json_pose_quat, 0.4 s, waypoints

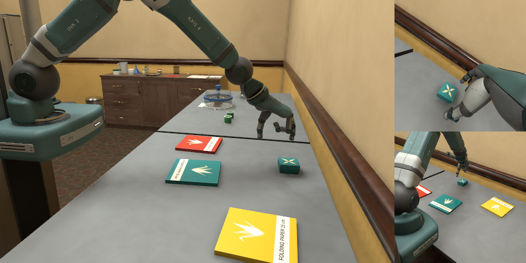R 689 192 898, 2 22 -98, 100 -2 1, 53, tips 15 0 124, 15 93 126, 6 43 74. Camera 598 -638 1175, -17 93 -31, 98 18 0
{"arm": {"position": [0.689, 0.192, 0.898], "rotation": [0.073, -0.711, -0.695, -0.085], "gripper": 0.053, "thumb": [0.015, 0.000, 0.124], "index": [0.015, 0.093, 0.126], "middle": [0.006, 0.043, 0.074]}}

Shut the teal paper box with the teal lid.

{"done": true}
